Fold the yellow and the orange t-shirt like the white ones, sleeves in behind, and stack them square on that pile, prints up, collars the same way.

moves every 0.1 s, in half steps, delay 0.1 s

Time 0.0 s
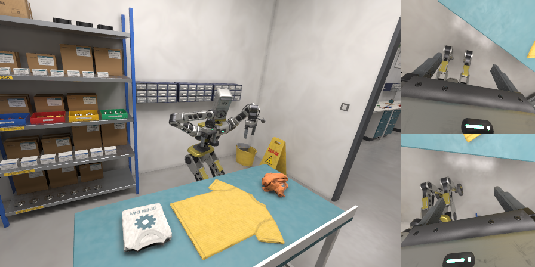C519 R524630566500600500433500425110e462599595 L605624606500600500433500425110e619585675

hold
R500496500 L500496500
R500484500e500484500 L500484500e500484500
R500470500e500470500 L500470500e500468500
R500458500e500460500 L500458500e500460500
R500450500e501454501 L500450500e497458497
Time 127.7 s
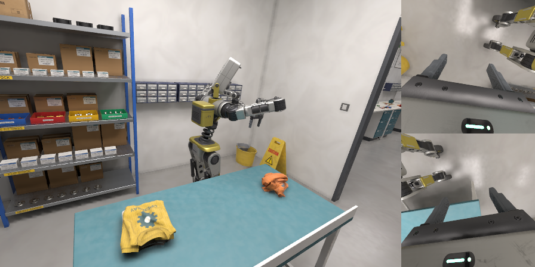C519 R629617649495600507585500552090e640552575 L595617704504600492415500447090e538557755

B534500500
B528500500
B522500500
B516500500
B510500500
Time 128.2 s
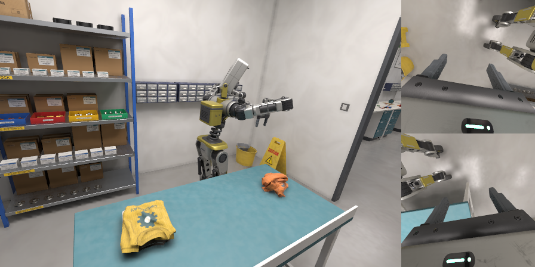C519 R642617657495600507585500552090e651552581 L608617712504600492415500447090e549557761

hold
B500500496
B499500489
B500500481
B501500474
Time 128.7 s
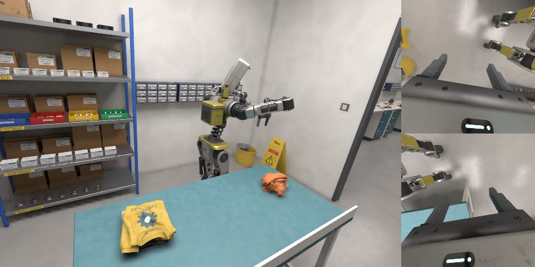C519 R644617656495600507586500551090e653552581 L610617712504600492414500449090e553557762

R501500499 L501500499 B501500467
B500500460
R500500497 B500500453
B500500447
B500500442
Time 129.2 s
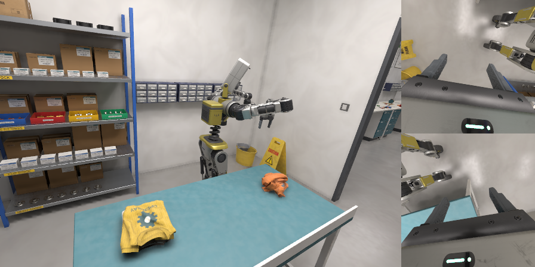C519 R645617641497600508593500537090e640552563 L621617701503600492407500463090e575557759

B500500437
B500500432
B500500428
L501500499 B500500425
R499500499 B500500422
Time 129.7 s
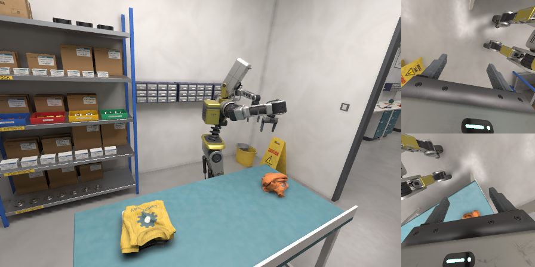C519 R642617615499600509599500512090e617552540 L634617680501600491401500488090e605557747

L499500499500502500500 B500500420
B500500418
B500500417
B500500417
B500500418
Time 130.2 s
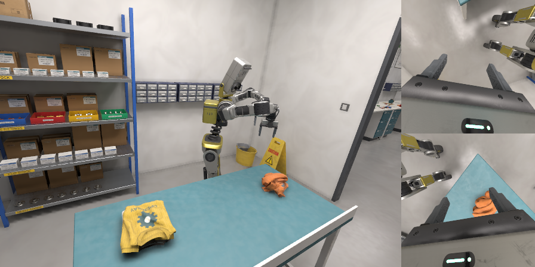C519 R629617586501600509598500481090e582552523 L642617650498600491402500520090e635557723

B500500420
B500500422
B500500424
B500500427
B500500431
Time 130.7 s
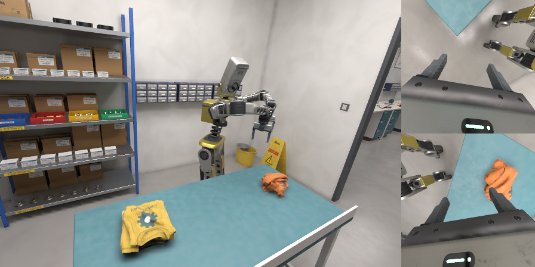C519 R612617566504600508589500455090e553552518 L641617624496600492411500546090e653557699

B500500436
L501500501 B500500441
B500500446
R501500501 B500500452
B500500458
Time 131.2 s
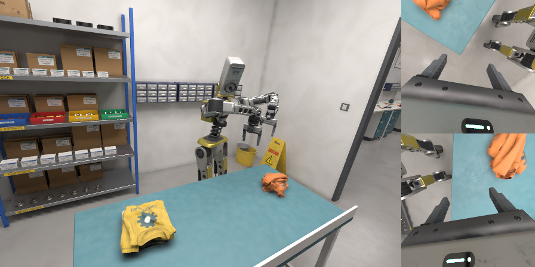C519 R592617552506600507576500435090e523552520 L634617601494600494424500566090e664557672

B500500465
B500500472
B500500479
L501500501 B500500486
R503500500 L501500501500498500500
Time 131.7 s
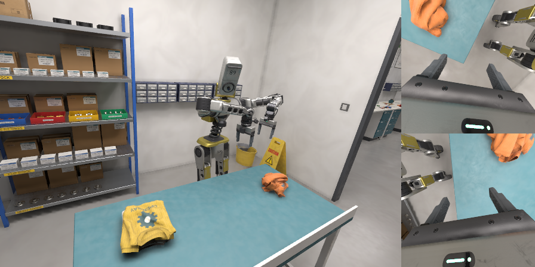C519 R580617547506600506567500426090e508552524 L629617591493600494433500575090e667557657

B507500499
B521500500
B536500500
B545500500
B545500500
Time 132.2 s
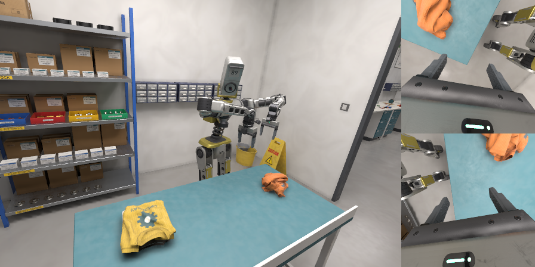C519 R587617539507600506566500425090e516552514 L635617582493600494433500575090e676557646

B535500500
B519500500
hold
hold
hold
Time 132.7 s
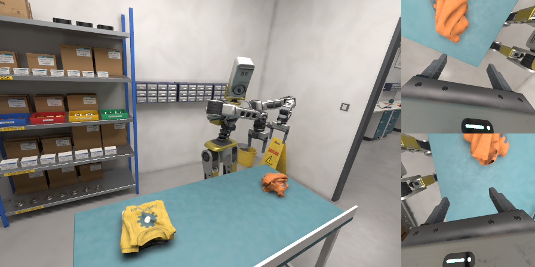C519 R596617528506600506566501425090e523552506 L644617572493600495433499575090e682557638

hold
hold
hold
R501502499501500499494 L500504500500500500495
R510518490504502493500 L509522495497504503500
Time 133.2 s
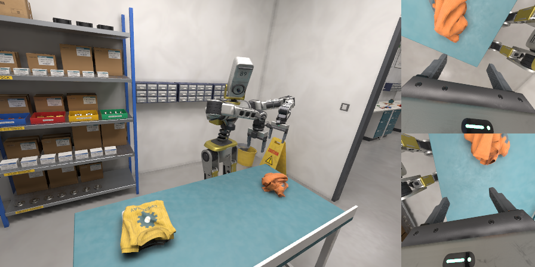C519 R595617529506600506566500425090e523552506 L643617572493600494433500575090e682557638

R517536481507506490495 L516544488496506507492
R520542478510508487500 L519554485496506507500
R520542478510508485494 L520554486496506507495
R520542478509506486500 L519552488494508506500
R522542476509506486494 L519552488494508506495
